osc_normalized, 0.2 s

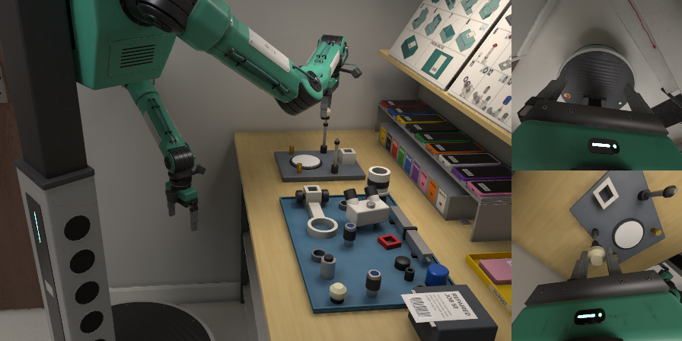R 716 -139 964, -2 1 -100, -90 -43 1, 32. L 269 47 652, 0 0 -100, 0 -100 0, 110. Base. Camera -518 -1132 1494, 62 66 -43, 73 -68 2

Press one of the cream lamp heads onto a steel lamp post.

[0.006, -0.007, -0.014, 0.000, 0.000, 0.000, 1.00, 0.000, 0.000, 0.000, 0.000, 0.000, 0.000, -1.00, 0.000, 0.000, 0.000]
